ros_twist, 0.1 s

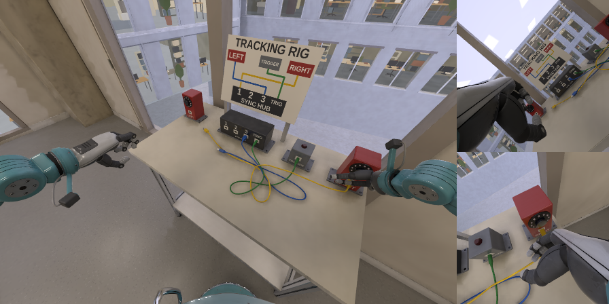R 441 -364 125, 49 63 -60, 22 -76 -61, 28, tips 15 25 125, 24 69 125, 6 68 125. L 467 291 218, 52 -24 -82, -66 50 -56, 16, tips 17 -25 107, 17 -68 108, 6 -43 74. Base. Head 0 46. Camera 130 0 570, 70 0 -72, 0 -100 0

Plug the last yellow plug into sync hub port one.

right_twist: {linear: {x: 0.042, y: 0.119, z: 0.027}, angular: {x: -0.47, y: -0.16, z: 0.58}}
right_gripper: {position: 0.028}
right_thumb: {thumb_x: 0.000, thumb_y: 0.000, thumb_z: 0.000}
right_index: {index_x: 0.000, index_y: 0.000, index_z: 0.000}
right_middle: {middle_x: 0.000, middle_y: 0.000, middle_z: 0.000}
left_twist: {linear: {x: 0.000, y: 0.000, z: 0.000}, angular: {x: 0.00, y: 0.00, z: 0.00}}
left_gripper: {position: 0.016}
left_thumb: {thumb_x: 0.000, thumb_y: 0.000, thumb_z: 0.000}
left_index: {index_x: 0.000, index_y: 0.000, index_z: 0.000}
left_middle: {middle_x: 0.000, middle_y: 0.000, middle_z: 0.000}
cmd_vel: {linear: {x: 0.000, y: 0.000}, angular: {z: 0.00}}
head: {pan: 0.00, tilt: 0.00}
